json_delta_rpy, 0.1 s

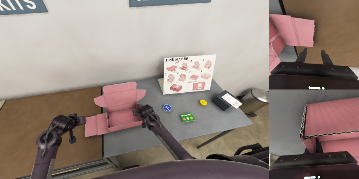R 527 -122 26, 54 7 -84, -3 100 6, 11. L 483 262 99, 45 2 -89, -3 100 0, 50. Base. Head -12 50. Camera 127 -14 771, 62 -13 -77, -20 -98 0

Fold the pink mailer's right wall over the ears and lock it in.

{"right": {"position": {"x": 0.4, "y": -0.6, "z": 0.1}, "rotation": {"roll": 1.0, "pitch": 0.1, "yaw": 0.4}, "grip": 0.08}, "left": {"position": {"x": -0.7, "y": 8.4, "z": -16.8}, "rotation": {"roll": 0.0, "pitch": 1.1, "yaw": 0.0}}}
